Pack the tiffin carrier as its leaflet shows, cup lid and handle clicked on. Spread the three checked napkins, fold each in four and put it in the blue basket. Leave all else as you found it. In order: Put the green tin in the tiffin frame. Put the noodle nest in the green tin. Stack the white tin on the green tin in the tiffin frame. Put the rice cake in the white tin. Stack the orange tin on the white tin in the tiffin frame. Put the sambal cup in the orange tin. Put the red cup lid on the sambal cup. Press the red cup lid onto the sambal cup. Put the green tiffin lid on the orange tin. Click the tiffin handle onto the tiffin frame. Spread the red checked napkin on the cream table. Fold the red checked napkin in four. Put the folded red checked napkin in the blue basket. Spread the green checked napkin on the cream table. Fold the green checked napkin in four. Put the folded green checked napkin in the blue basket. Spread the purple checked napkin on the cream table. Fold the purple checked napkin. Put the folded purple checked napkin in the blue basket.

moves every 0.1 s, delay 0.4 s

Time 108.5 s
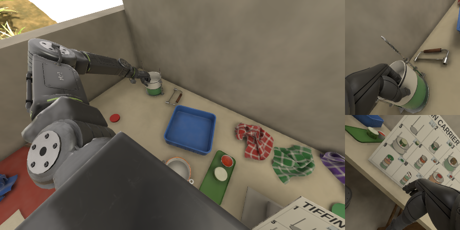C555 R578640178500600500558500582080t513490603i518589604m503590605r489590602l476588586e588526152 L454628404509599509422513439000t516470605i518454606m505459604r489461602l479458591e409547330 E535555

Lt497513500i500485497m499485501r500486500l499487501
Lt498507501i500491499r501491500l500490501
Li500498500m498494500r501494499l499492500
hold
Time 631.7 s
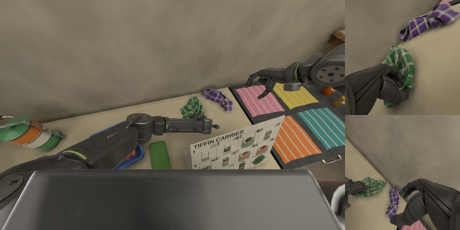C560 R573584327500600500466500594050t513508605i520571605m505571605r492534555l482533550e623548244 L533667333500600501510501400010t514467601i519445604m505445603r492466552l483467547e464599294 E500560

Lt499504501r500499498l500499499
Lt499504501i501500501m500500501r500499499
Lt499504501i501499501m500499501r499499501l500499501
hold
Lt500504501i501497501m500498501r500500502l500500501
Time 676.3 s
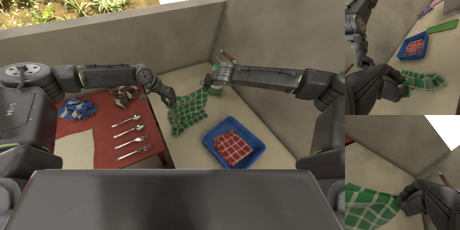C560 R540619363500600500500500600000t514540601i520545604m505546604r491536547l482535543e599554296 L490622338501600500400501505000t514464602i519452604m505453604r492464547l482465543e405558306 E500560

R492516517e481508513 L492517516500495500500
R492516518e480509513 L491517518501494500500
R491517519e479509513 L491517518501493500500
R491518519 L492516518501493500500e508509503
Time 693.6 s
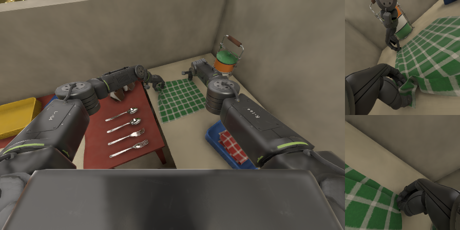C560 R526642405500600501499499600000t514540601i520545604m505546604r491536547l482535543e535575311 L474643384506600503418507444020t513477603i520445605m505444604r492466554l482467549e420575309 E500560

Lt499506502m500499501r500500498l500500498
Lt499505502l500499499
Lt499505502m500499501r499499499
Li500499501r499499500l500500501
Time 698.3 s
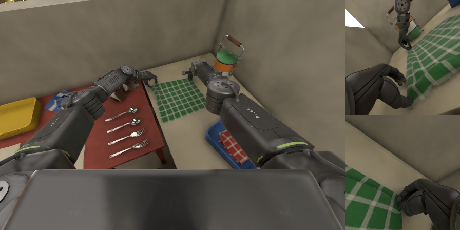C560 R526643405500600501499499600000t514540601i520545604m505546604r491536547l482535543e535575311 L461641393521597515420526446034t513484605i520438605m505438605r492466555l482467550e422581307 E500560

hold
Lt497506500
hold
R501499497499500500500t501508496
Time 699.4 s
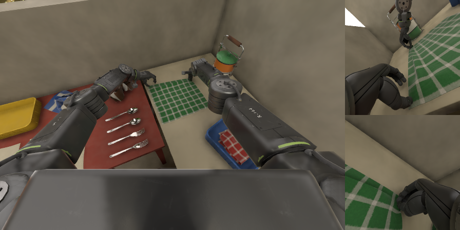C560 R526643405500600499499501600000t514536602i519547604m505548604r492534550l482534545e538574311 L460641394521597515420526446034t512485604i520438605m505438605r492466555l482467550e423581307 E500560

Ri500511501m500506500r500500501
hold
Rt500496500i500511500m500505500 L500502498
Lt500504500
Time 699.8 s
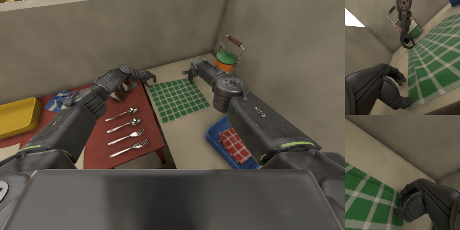C560 R526643404500600497499503600026t513519604i520558604m505559605r492533555l482533549e542574312 L460641394521597515420526446034t511485605i520438605m505438605r492466555l482467550e423581307 E500560

hold
Ri500505501m501501500
Rt500495500i500508500m501504500
Rt500496500 Lt500504500
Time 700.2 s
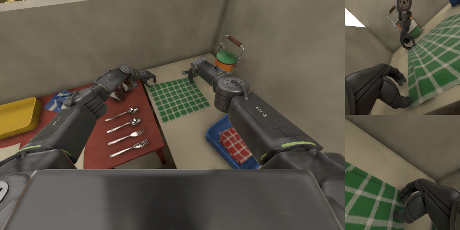C560 R526642404500600497499503600035t512517604i520565605m505565605r492534556l482533550e542574312 L460641394521597515420526446034t512484605i520438605m505438605r492466555l482467550e423581307 E500560

Ri500507500 Lt501504500
Rm499500500
Rt500495500i500507500m499503500
Rm499503500
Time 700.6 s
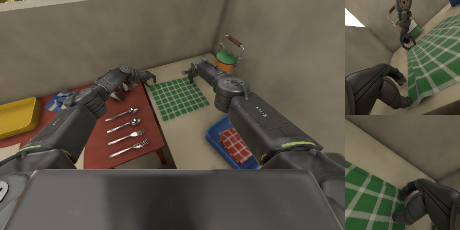C560 R526642404500600497499503600045t512512604i520571605m506570605r492534556l482533550e542574312 L460641394521597515420526446034t512484605i520438605m505438605r492466555l482467550e423581307 E500560

hold
Ri499504500
Rt500496500i499508500m500504500 Lt501504501
hold
Rm500504501 Lt502504501
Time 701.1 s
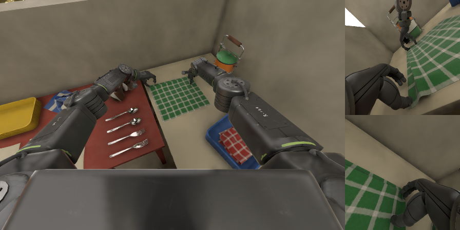C560 R526642404500600497499503600054t512507604i520575605m505574605r492534556l482533550e542574312 L460641394521597515420526446034t512484604i520438605m505438605r492466555l482467550e423581307 E500560

Rm500501501
Rt500495500i499507499m500504500
hold
Ri500503499 Lt501505500
Ri501499500
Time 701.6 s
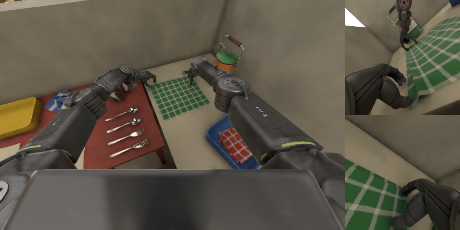C560 R526642404500600497499503600063t512504604i520580605m505578605r492534556l482533550e542574312 L460641394521597515420526446033t512484605i520438605m505438605r492466555l482467550e423581307 E500560

Rt500495500i501499501m499507501
Ri501499501m499508501
hold
Rm499506500
Rt501496499i500503499m499508499
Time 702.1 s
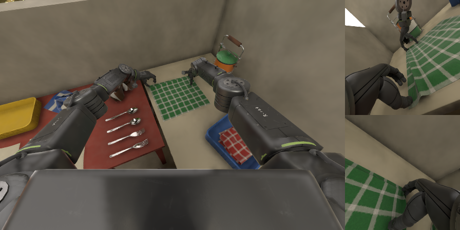C560 R526642404500600497499503600072t512498604i520585605m506581605r492534556l482533550e542574312 L460641394521597515420526446034t513484604i520438605m505438605r492466555l482467550e423581307 E500560

Rm499508499
Ri500503500
Rt500499500m498505500
Rm498503500
Rm498502500
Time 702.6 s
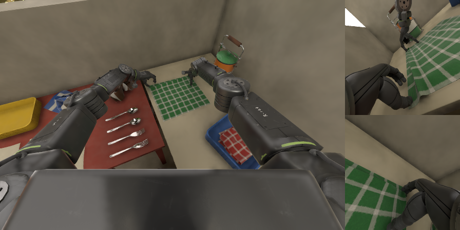C560 R526642404500600498499502600080t513493604i520586605m506588605r492534556l482533550e542574312 L460641394521597515420526446034t513484604i520438605m505438605r492466555l482467550e423581307 E500560

Rt500498500i500501500m498502500
R502500496
Lt501506501
Rm498501500
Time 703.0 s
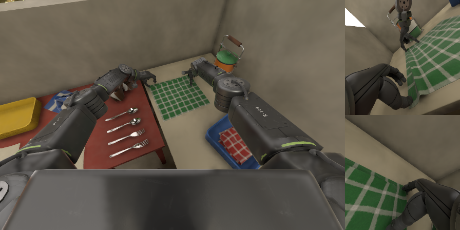C560 R526642404500600498499502600080t513491604i520588605m506592605r492534556l482533550e542574312 L460641394521597515420526446033t513484604i520438605m505438605r492466555l482467550e423581307 E500560

Rm498500500
Ri499501500m498499501
hold
Rm499498501 Lt500506501
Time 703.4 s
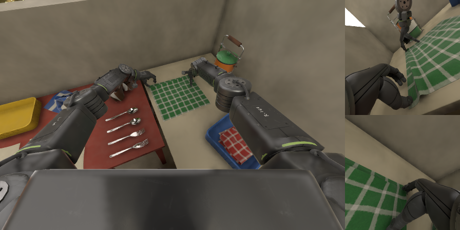C560 R526642404500600497499503600080t513489603i520589604m505593605r492534556l482533550e544574312 L460641394521597515420526446034t513484604i520438605m505438605r492466555l482467550e423581307 E500560

Rm499497500
hold
Rm499497500
R501500497
Rm499497501 Lt500506500
hold
Lt499506500
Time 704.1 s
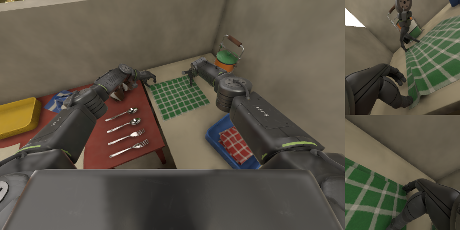C560 R526642404500600497499503600080t513489603i519590604m505591605r492534556l482533550e544574312 L460641394521597515420526446034t513484605i520438605m505438605r492466555l482467550e423581307 E500560

hold
R501496497
R500492494500501500500t500503501i500496501m500497500
R500486490501500500500t500509501i500490501m500493500
R499483486502500501500t500513502i501487501m501489500
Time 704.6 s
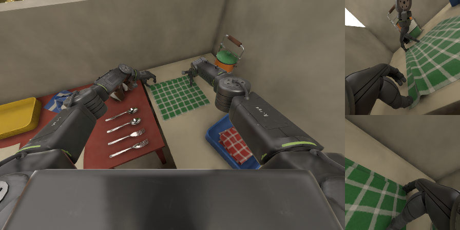C560 R526642404500600497499503600080t513489603i519590604m505590605r492534556l482533550e543574312 L460641394521597515420526446034t513484605i520438605m505438605r492466555l482467550e423581307 E500560

R497485480502499501500t500511501i501495500m501490500 Lt499505500
R494491475501498501500i500496500m500495500
R492496471500497500500t500498500m500499500e530488496
R491499469500496500500t500498500i500494500m500497500r500500499l500500499e525490497
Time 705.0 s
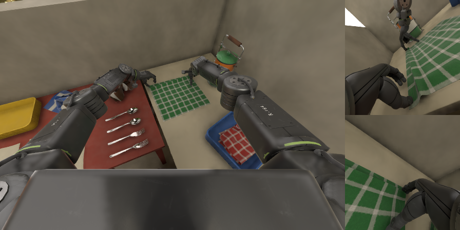C560 R526640402501600498500502600077t513494604i519582605m505584605r492534556l482533550e554570313 L460641394521597515420526446034t513484605i520438605m505438605r492466555l482467550e423581307 E500560

R491500469500496500500t500498499i500499500m500499500l500500501
R491500469500496501500t500499499m500499500
R490500470499496501500l500500501
R490500470499496500500t500501499
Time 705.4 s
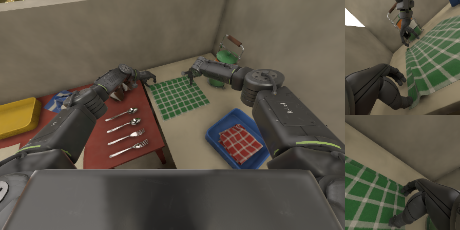C560 R524637395500600500497500600063t513501606i520576605m505577605r492534556l482533550e565566312 L460641394521597515420526446034t513484604i520438605m505438605r492466555l482467550e423581307 E500560

R491500470500496500500
R491500470500496500500t499500500m500499500
R492501474t500507500i500496500m500496499l501500499e510498496
R493501479499498500500t500502500i500501500m500500499r500500501 Lt499504501
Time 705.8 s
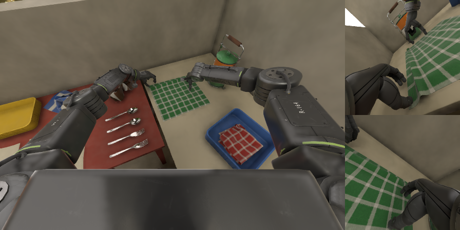C560 R521637385500600500493500600063t513500605i520575605m505576605r492534555l482533550e572564310 L460641394521597515420526446034t513484604i520438605m505438605r492466555l482467550e423581307 E500560

R495500486i500501500m500501500
R497500492500499500500
hold
R500500499t500499500
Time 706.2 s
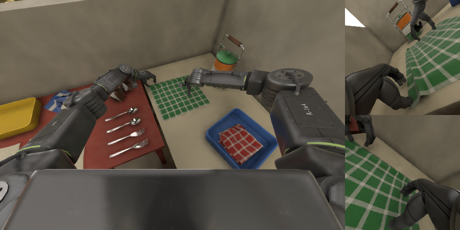C560 R518637376500600501489499599057t513504605i520574605m505573605r492534555l482533550e576563309 L460641394521597515420526446034t513484604i520438605m505438605r492466555l482467550e423581307 E500560

hold
Lt499504500
hold
hold
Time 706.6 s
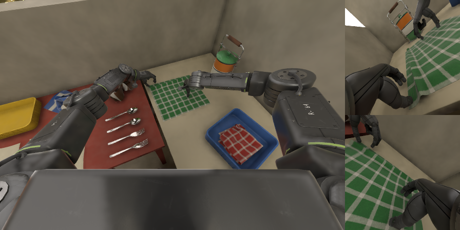C560 R517637373500600500488500599059t513503605i520576605m505575605r492533556l483533550e577563309 L460641394521597515420526446034t513484605i520438605m505438605r492466555l482467550e423581307 E500560

hold
hold
hold
R500500500
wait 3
R500504500
R500509500
R499513501
R499513501
R499510500
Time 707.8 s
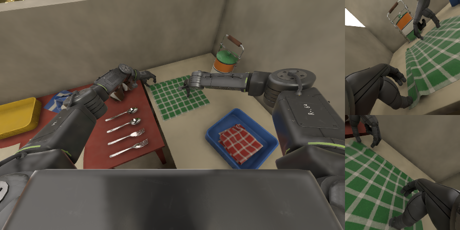C560 R517638374500600500488500599059t513503605i520576605m505575605r492533556l483533550e577564309 L460641394521597515420526446034t513484604i520438605m505438605r492466555l482467550e423581307 E500560

hold
hold
hold
hold
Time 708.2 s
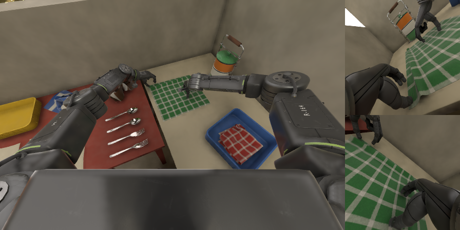C560 R517642374500600500488500599059t513503605i520576605m505575605r492533556l483533550e575566309 L460641394521597515420526446034t513484604i520438605m505438605r492466555l482467550e423581307 E500560

hold
R500501499
hold
R500502499
R500501498
R501501496
R501501493 Lt499504500
R501501492
R501501491
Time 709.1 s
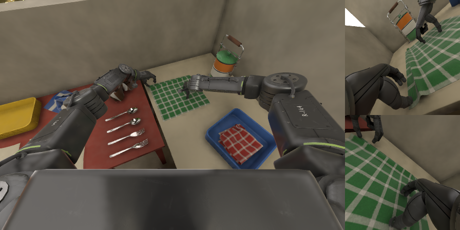C560 R517643374500600501488499599059t513503605i520576605m505576605r492533556l483533550e575567309 L460641394521597515420526446034t513484604i520438605m505438605r492466555l482467550e423581307 E500560

R502501491
R502501491
R502501492
R502501492
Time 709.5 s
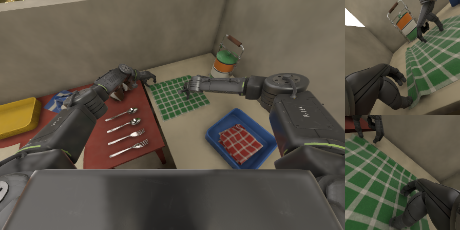C560 R517643372500600501488499599060t513503605i520576605m505576605r492533556l483533550e577567308 L460641394521597515420526446034t513484604i520438605m505438605r492466555l482467550e423581307 E500560

R502501492m500499501
R501501492
hold
R501501497
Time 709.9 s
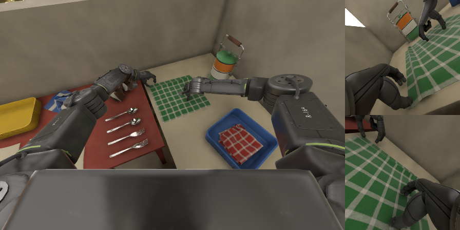C560 R518643370500600501488499599060t513503605i520576605m505576605r492533556l483533550e578567307 L460641394521597515420526446034t513484604i520438605m505438605r492466555l482467550e423581307 E500560

Rm500497500
hold
Rm500496500 Lt499503501
hold
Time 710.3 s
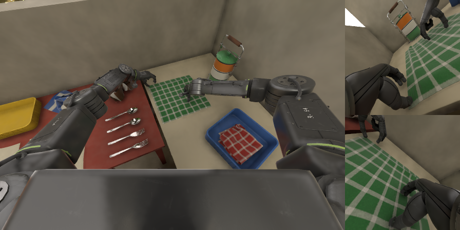C560 R518643368500600501488499599061t513503605i520576605m505577605r492533556l483533550e580567307 L460641394521597515420526446034t512484604i520438605m505438605r492466555l482467550e423581307 E500560

hold
hold
hold
R500500499 L500501498
R500496499e498495501 L500497498e506496501
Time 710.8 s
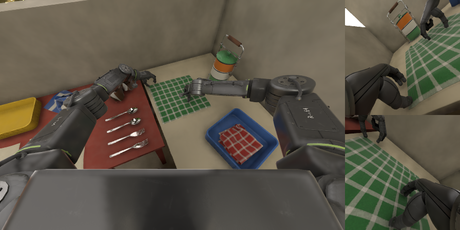C560 R518643368500600501488499599059t513503605i520576605m505575605r492533556l483533550e580567307 L460641394521597515420526446033t512484605i520438605m505438605r492466555l482467550e423581307 E500560

R500488499e498488501 L500489498e506488501
R500479499e498478501 L500479498e505479501
R500470499m500502500e499472501 L500469497t501500500e501472501
R500463498e500468501 L500463497t501498499e497469500
R500464498e500469501 L500463497e498469501
R500467499e499470501 L500466498e501470501
R500472499e498473501 L500471498e504471502
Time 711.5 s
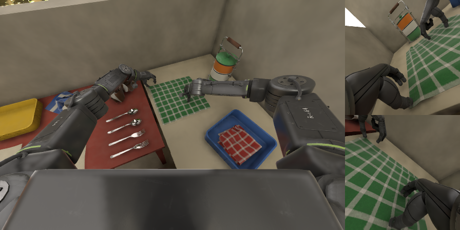C560 R518643367500600500488500599059t513503605i520576605m505574605r492533556l483533550e580566306 L460642394521597515420526446036t512487605i520438605m505438605r492466555l482467550e423580306 E500560

R500472500e498473501 L500471498e504472501
R500472499e498473501 L500471497e504472501
R500471499e498472501 L500471497e505472501
R500475498e497474501 L500474497e509472502
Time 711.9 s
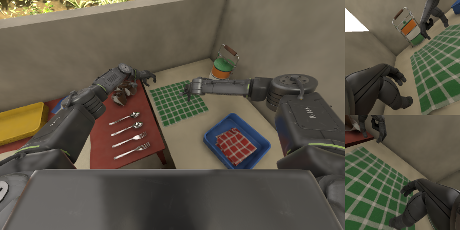C560 R518641368500600500488500599060t513503605i520576605m505575605r492533556l483533550e580566306 L460640394521597515420526446034t513484604i520438605m505438605r492466555l482467550e422581307 E500560

R500482499e497480501 L500481498e512477503
hold
hold
hold
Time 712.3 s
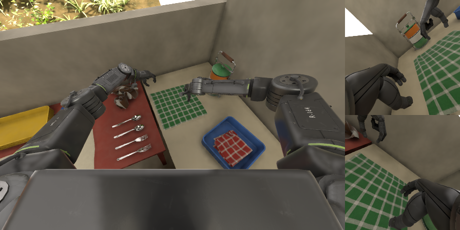C560 R518641368500600500488500599060t513503605i520576605m505576605r492533556l483533550e580565306 L460640394521597515420526446034t513484604i520438605m505438605r492466555l482467550e422580306 E500560

hold
L500497497
R500498498
Rt500501500i500499500m500499500 Lt500501500i500498500m500498500
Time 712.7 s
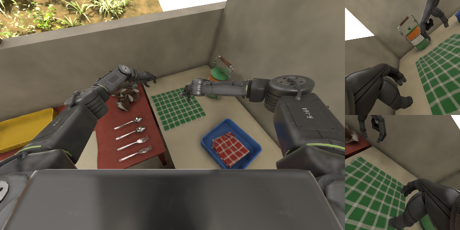C560 R518643368500600500488500599060t513503605i520576605m505576605r492533556l483533550e579567306 L460642394521597515420526446034t513484604i520438605m505438605r492466555l482467550e424581307 E500560

R504501496500496500500t500505500i500495500m500495500 L504500490499498501500t500506500i500494500m500494500
R509504494500491500500 L509503478498495502500i500494500m500494500
R513506492500486500500t500505500i500495500m500495500 L513505467497493502500
R514506490500484500500t500501500i500499500m500499500 L516506461497491502500
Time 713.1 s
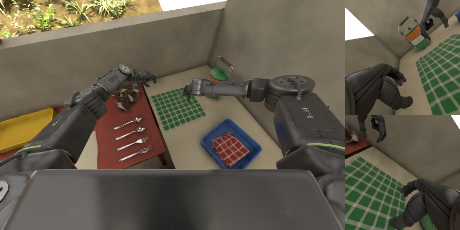C560 R518643367500600500488500599060t513503605i520576605m505575605r492533556l483533550e580567306 L460642394521597515420526446034t513484604i520438605m505438605r492466555l482467550e423581307 E500560

R515506490500483500500t500506500i500497500m500497500r500500499 L517506460497491502500
R515507491500483500500t500502500i500499500m500499500 L518506460497491502500e477475499
R515508491500483500500t500506500i500497500m500496500 L517507461496491502500e485470504
R515508491500484501500t500499500i500499500m500499500l500500501 L516507460495491501500
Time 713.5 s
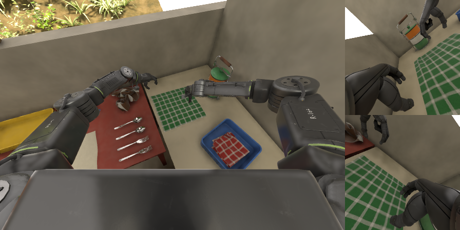C560 R522645365500600500475500597049t513508605i520570605m505570605r492533556l483533550e584567304 L463643386517598514423522440046t513490604i520432605m505431605r492466555l482467550e411581302 E500560

R515507490500484501500m500500499 L517507459495491501500
R515507490500484500500i500501500m500501500 L517507459496491502500
R514507490500483500500m500501500 L516507461497491502500
R515507490500483500500 L515506463497490503500
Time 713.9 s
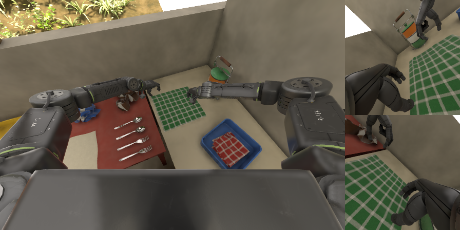C560 R526647363500600500459500591043t513512605i520568605m505568605r492533555l483533550e588565302 L468646375513598513429518432046t513490604i520432605m505431605r492466555l482467550e404572302 E500560

R515507491500483500500 L515506464497490503500
R514507490500484500500e486475513 L515506464497490503500
R513507493501486500500e495489505 L514506466498491502500e501514492
R512505493501487500500e510511492 L512506469498492502500e503516492
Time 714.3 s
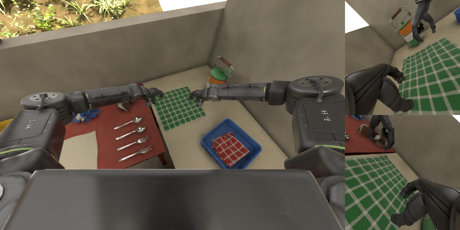C560 R531650360500600500440500580045t513510605i520569605m505568605r492533555l482533550e591562302 L474649360509599509437512424046t513490604i520432605m505431605r492466555l482467550e400579297 E500560

R512505492500488500500 L512505472498493502500
R512505490500486500500 L513506470497493502500
R513506490500485500500 L514506467497493502500
R512510491500485500500 L513511469497493502500
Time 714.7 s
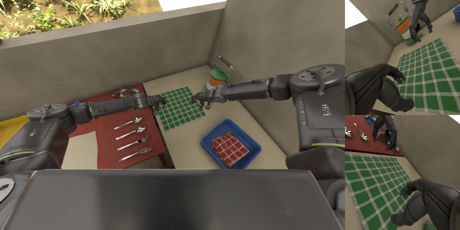C560 R536653358500600500428499570046t513510605i520569605m505568605r492533555l482533550e590558302 L478651350506600507444509417046t513490604i520432605m505431605r492466555l482467550e400585293 E500560

R510514492500487500500 L510517473497494502500
R509518493500488501500 L507521478498494501500
R508520494500489501500 L506523480498495501500
R508521494501490500500 L506523480498495501500
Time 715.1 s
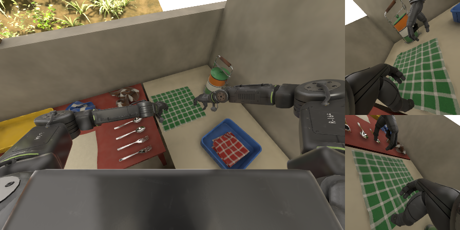C560 R540655356500600500418500558046t513510605i520569605m505569605r492533555l482533550e596567296 L482653340503600504451505413046t513490604i520432605m505431605r492466555l482467550e401591290 E500560

R507520494501490500500 L506523481498495501500
R505515495 L504517485e508510495
R503508497500496500500 Le505504498
L500503496
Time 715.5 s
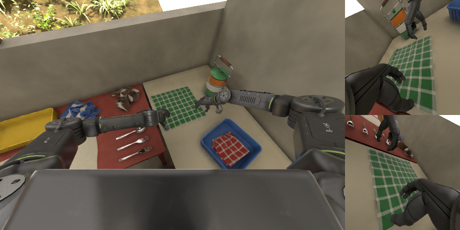C560 R543661354499600500411499546046t513510605i520569605m505569605r492533555l482533550e596576292 L485660333501600501457502410046t513490604i520432605m505431605r492466555l482467550e405597287 E500560

hold
hold
hold
hold
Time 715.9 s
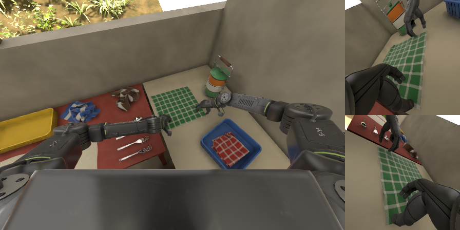C560 R545666353499600500408499539046t513510605i520569605m505569605r492533555l482533550e594580291 L486665329500600500461500408046t513490604i520432605m505431605r492466555l482467550e406600286 E500560

hold
R499498499 L499499500
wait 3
R499502500 L499503500
R499506500 L499507501
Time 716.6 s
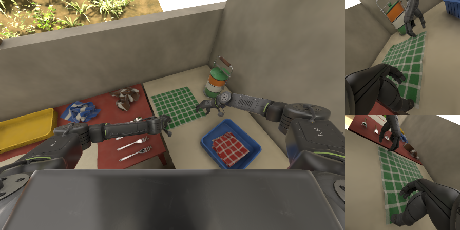C560 R545666353499600500408499539046t513510605i520569605m505569605r492533555l482533550e594580291 L486666328500600500461500408046t513490604i520432605m505431605r492466555l482467550e406600286 E500560

R498509501 L500510501500499500500
R498510501 L500511501
R498510501 L500511502
R498509501501499499500 L499510502
L499506501501500500500
